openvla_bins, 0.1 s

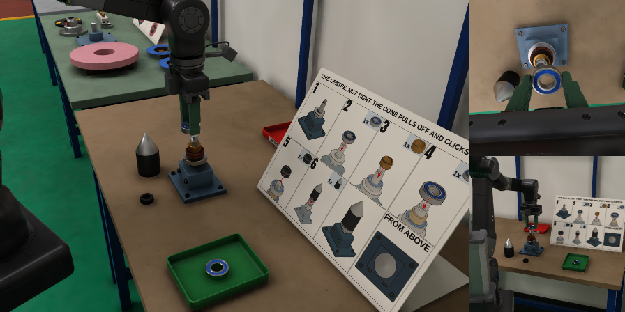R -92 -68 952, -1 86 51, 42 47 -78, 40. Base. Camera 595, 0 -86 -51

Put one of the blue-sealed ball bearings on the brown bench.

121 140 120 128 128 128 71 128 128 128
